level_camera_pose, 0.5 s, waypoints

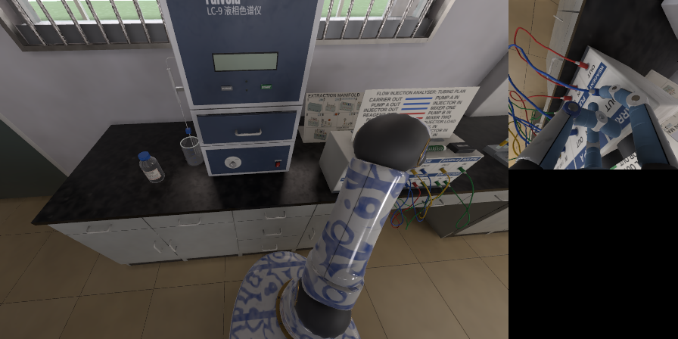R 443 575 496, -1 89 46, -2 -46 89, 28, tips 0 28 102, 17 10 146, -17 9 146. Base. Head -5 47. Camera 746, 0 73 68, 100 0 0
R611644374499589546498454589028t500500500i500500500m500500500 B500500500 E500500

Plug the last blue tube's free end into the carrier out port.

R611639372499589546498454589028i499499499m501499499
